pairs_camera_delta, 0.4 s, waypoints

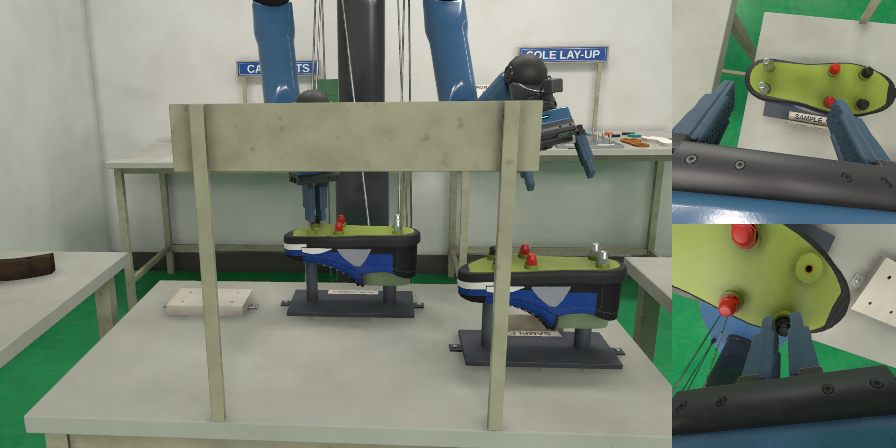R -44 -19 1368, 2 96 26, -89 14 -44, 14. L 394 -85 1142, 15 90 -41, -97 21 11, 94. Base. Camera 1304, -2 -97 -26

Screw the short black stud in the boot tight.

R: position x=+0 y=+0 z=+0 rotation rx=+0.0 ry=+0.4 rz=+0.1 grip=+11 | L: position x=+0 y=+0 z=+0 | base forward=+0 left=+0 turn_left=+0.0
